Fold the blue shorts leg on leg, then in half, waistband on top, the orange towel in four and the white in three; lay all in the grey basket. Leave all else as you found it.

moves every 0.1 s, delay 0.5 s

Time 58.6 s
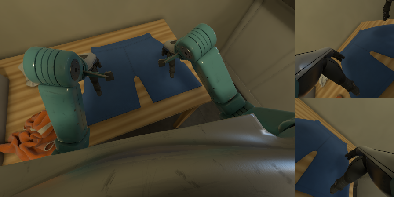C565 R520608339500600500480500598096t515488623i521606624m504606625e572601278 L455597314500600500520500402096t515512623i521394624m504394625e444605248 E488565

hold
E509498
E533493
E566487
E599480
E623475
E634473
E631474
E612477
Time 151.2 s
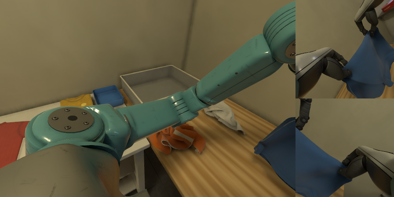C536 R615545266530594517582466546002t518535624i521552626m505551626e603548189 L589546305534594502406534495003t518464624i523445626m502447626e516567329 E558536

E419507
E452504
hold
hold
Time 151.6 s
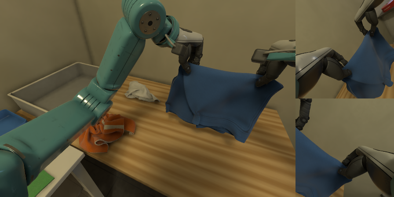C539 R566544331513594532536466587002t518535624i521552626m505551626e605546263 L522544345525594522430534438003t518464624i523445626m502447626e450565318 E519539

hold
hold
hold
hold
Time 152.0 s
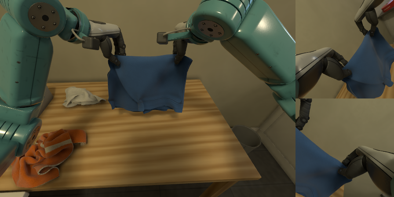C541 R520543349499594534498466594002t518535624i521552626m505551626e583546303 L474544345514594531460534415003t518464624i523445626m502447626e418565292 E496541

L500499500
R500498500e499500502 L500498500e499500502
Re498502504 Le500501505
Re496504506 L499499500e501503508
Re496506507 Le502504510
Re495506507 Le503504510
R501499500e496506506 Le503504509
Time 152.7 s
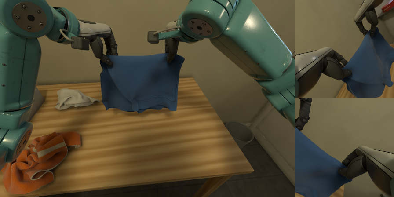C541 R516543350498594534495466594002t518535624i521552626m505551626e580546305 L470544345513594531463534414003t518464624i523445626m502447626e416565290 E494541

R500500499e497505505 L500499500e502504507
R500501499e498503503 L500501500e500503505
hold
L500499499
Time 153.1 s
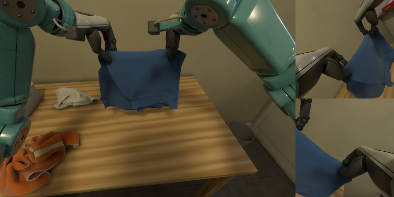C541 R516538348498594534495466594002t518535624i521552626m505551626e579542305 L470539343513594531463534414003t518464624i523445626m502447626e417561291 E494541

hold
hold
hold
hold
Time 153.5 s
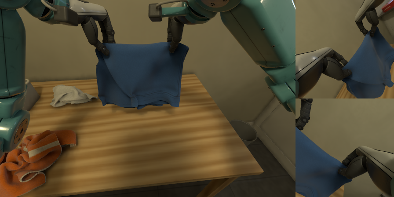C541 R517533345498594534495466594002t518535624i521552626m505551626e578539305 L471533340513594531463534414003t518464624i523445626m502447626e418557291 E494541

hold
hold
hold
hold
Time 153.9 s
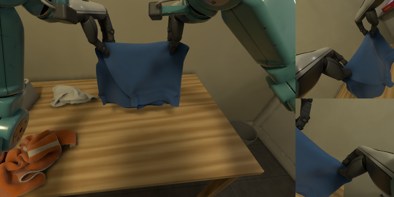C541 R517533345498594534495466594002t518535624i521552626m505551626e578539305 L471533340513594531463534414003t518464624i523445626m502447626e418556291 E494541

B501500504
B503501511
L499500500 B506503520
B508504529
B510505537
R500499500 B512505544
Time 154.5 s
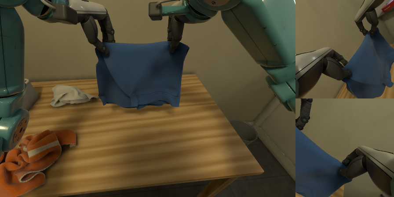C541 R517533345498594534495466594002t518535624i521552626m505551626e578539305 L471533340513594531463534414003t518464624i523445626m502447626e418556291 E494541

B514506551
B516507558
B518509564
B519509569
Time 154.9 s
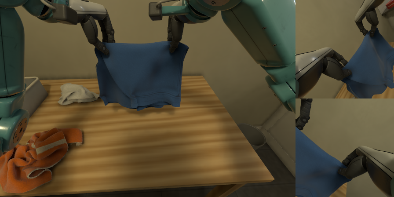C541 R517533345498594534495466594002t518535624i521552626m505551626e578539305 L471533340513594531463534414003t518464624i523445626m502447626e418556291 E494541

B520510573
Lt502471487 B520510576
B521511579
B521511581
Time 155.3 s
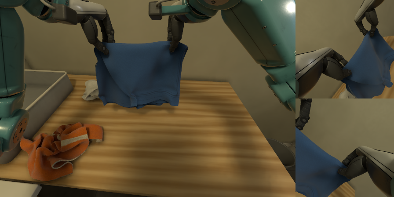C541 R517533345498594534495466594002t518535624i521553626m505551626e578539305 L471533340513594531463534414003t517464624i523445626m502447626e418556291 E494541

B522511581
B522511580
B521511579
B520510577
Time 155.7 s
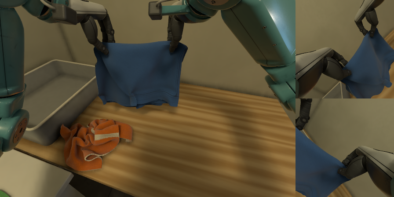C541 R517533345498594534495466594002t518535624i521553626m505550626e578539305 L471533340513594531463534414003t517464624i523445626m502447626e418556291 E494541

B520510574
B519509570
B517508565
B516508560
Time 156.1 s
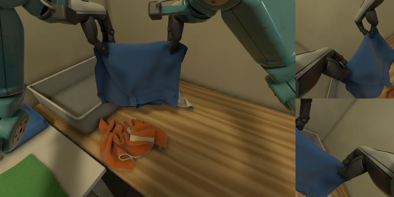C541 R517533345498594534495466594002t519535624i521553626m505550626e578539305 L471533340514594531463534414003t516464624i523445626m502447626e418556291 E494541

B515507553
B513506546
B510505539
B508504531
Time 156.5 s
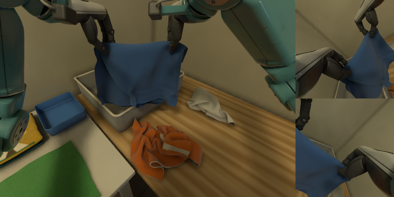C541 R517533345498594534495466594001t519535624i521553626m505550626e575539307 L471533340514594531463534414003t516464624i523446626m502447626e416556290 E494541

B506502522
B504501513
B502501505
hold
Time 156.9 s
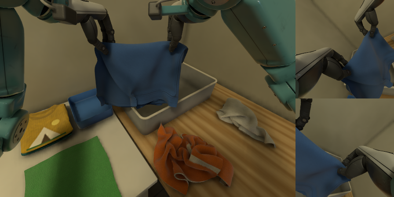C541 R517533345498594534495466594001t519535624i521553626m505550625e578539305 L471533340514594531463534414003t516464624i523446626m502447626e418556291 E494541

hold
hold
hold
hold
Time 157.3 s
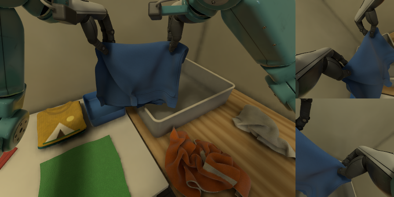C541 R517533345498594534495466594001t519535624i521553626m505550625e578539305 L471533340514594531463534414003t516464624i523446626m502447626e418556291 E494541

R500500500 L500500500
hold
hold
hold
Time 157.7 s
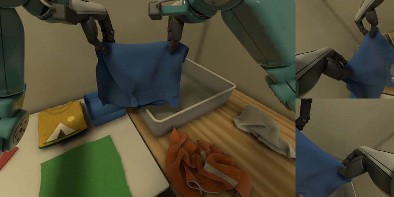C541 R517533345498594534495466594001t519535624i521553626m505550625e578539305 L471533340513594531463534414003t516464624i523446626m502447626e418556291 E494541

hold
hold
hold
hold
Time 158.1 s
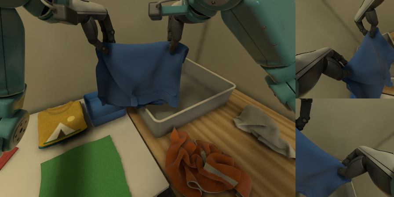C541 R517533345498594534495466594001t519535624i521553626m505550625e578539305 L471533340513594531463534414003t515464624i523446626m502447626e418557291 E494541

hold
hold
hold
hold
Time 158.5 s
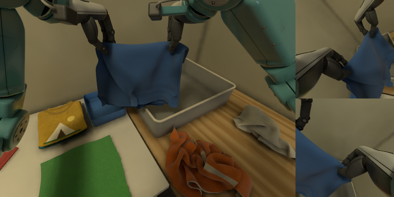C541 R517533345498594534495466594001t519535624i521553626m505550625e578539305 L471533340513594531463534414003t515464624i523446626m502447626e418557291 E494541

hold
hold
R511500511501497500500e517497495 L512500506501498500500e500492502
R523501523501495500500e530498490 L525501514501495500500e502483504
R534502532501494500500e534505488 L536502521501494500500e506476505
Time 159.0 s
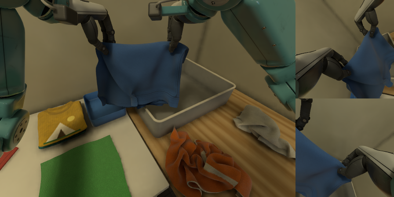C541 R517533345498594534495466594001t519535624i521553626m505550625e578539305 L471533340513594531463534414003t515464624i523446626m502447626e418557291 E494541

R538504537501494500500e530510487 L541502524501494499500e510472506
R540504539501494500500e527513488 L543504525502494499500e520475506
R541505539501494501500e521514489 L544505525502494499500e531483507
R540506535502494501500 L543505523502494499500
R537507529502494500500 L539506521502495499500
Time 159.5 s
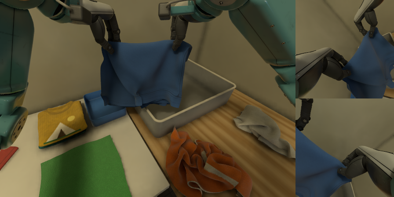C541 R521533350497594535492465593001t520535624i521553626m505550625e584538303 L476533343512594532465534413003t515464624i523446625m502447626e419553292 E494541

R534507523502495500500 L535507517502495499500e531493501
R532509519502496500500 L533508513503495499500e525487500
R531510517502496501500 L533511509503496499500e522484499
R530513516502496501500 L533513507502496499500e522484498
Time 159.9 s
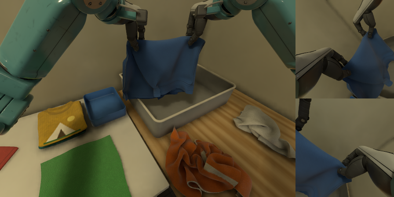C541 R537535366494593535484464592001t520535624i521553626m505550625e595543298 L493535353510593534473536411003t515464624i523446625m502447626e427543295 E494541

R527514514502496501500 L531515505502496499500e522485497
R523517512502496500500 L527516503502496499500e519487496
R517517509502496500500 L520516501502496499500e516491497
R511518506502496500500 L514518499502496499500e511495498
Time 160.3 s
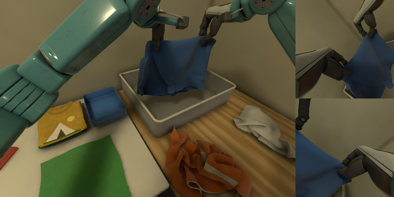C541 R552538377491592537477462589001t520535624i521553626m505550625e601547294 L509538361508593537480538410003t515464624i523446625m502447626e441539296 E494541

R506520503 L507520499e505498500
R501521501 L502521499501499500500e499504501
R499523499 L500523498e497510502
R500525499 L500526498e497513502
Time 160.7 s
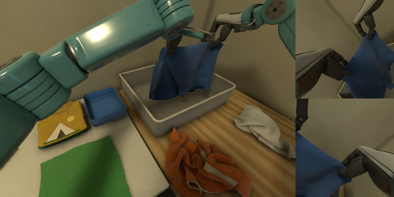C541 R563545383487591539472459587001t520535624i521553626m505550625e605550290 L521545363506591540485540410003t515464624i523446626m502447626e450533294 E494541

R501526499 L500527499
R500526499 L500527499
R500526499 L500526499
R500525500 L499524500
